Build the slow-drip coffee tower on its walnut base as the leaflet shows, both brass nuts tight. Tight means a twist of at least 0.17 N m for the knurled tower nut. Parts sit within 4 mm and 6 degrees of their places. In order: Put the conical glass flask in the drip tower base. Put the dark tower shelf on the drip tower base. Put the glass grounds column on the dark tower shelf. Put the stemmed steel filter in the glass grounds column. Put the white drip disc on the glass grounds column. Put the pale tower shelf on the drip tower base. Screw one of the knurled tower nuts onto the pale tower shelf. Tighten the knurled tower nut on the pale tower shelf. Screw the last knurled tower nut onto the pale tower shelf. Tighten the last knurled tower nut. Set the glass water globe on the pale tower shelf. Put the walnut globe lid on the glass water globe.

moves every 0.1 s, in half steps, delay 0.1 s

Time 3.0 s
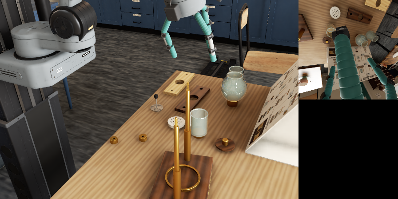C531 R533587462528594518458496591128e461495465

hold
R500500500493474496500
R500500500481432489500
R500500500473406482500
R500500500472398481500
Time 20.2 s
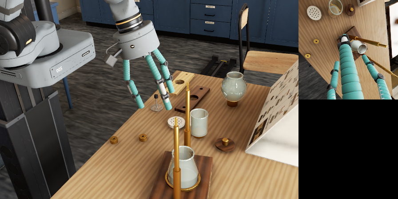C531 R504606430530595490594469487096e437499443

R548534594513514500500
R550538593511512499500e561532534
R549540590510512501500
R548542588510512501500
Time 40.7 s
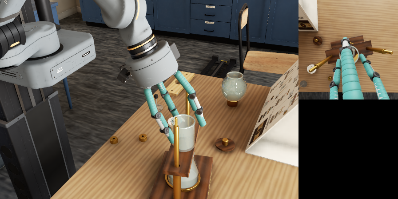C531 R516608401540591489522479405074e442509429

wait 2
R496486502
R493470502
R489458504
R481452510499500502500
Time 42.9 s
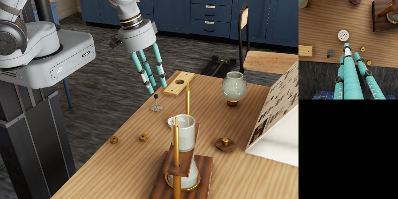C531 R501619472525597498532490406037e444505460

R500548598502494528500
R500546587500496524500
R500538558500498516500
R500526531499498507500
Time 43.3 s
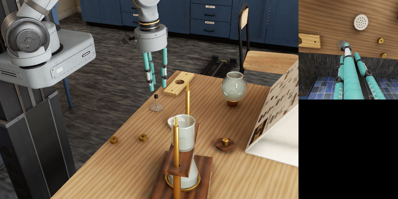C531 R501630493504600500536499407037e463513473

R498514511
hold
hold
hold
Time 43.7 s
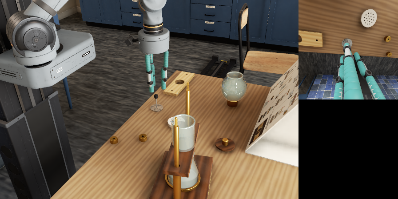C531 R501633497500600500537500407037e466516477

R500510500
R497522500502500501500
R497534500
R500540500
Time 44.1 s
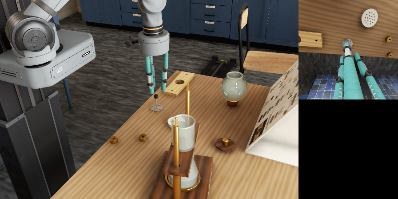C531 R500636497500600500537500407037e467517477

R500534500
R500522500
hold
hold
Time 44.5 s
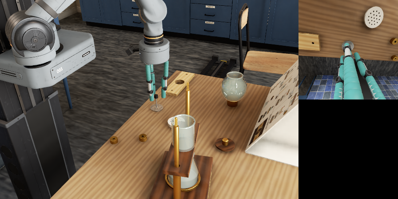C531 R500643497500600500537500407037e470522479

hold
R500500500500500500469
hold
hold
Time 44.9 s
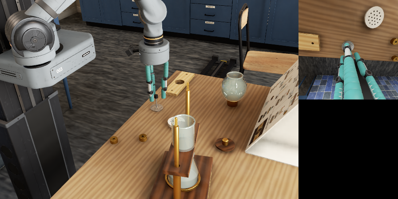C531 R500643497500600500537500407036e470522479

hold
hold
hold
hold
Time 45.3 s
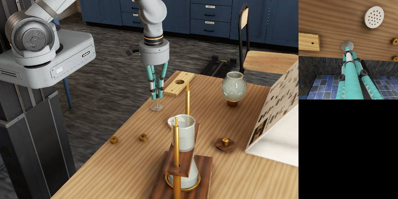C531 R500643497500600500537500407013e470522479

hold
hold
hold
R500486500
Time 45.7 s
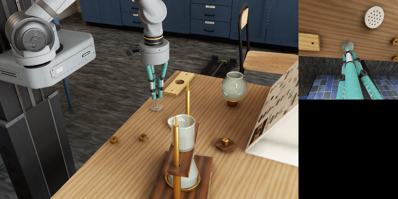C531 R500643497500600500537500407012e470522479

R501472496
R502458476e478478473
R505450454e479470461
R506442431500498500500e476462448
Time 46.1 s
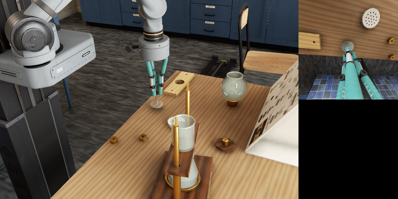C531 R501638495500600500537500407012e467519476

R508442417499496502500e471462441
R507442409499494502500
R507442409
R508444407499496502500
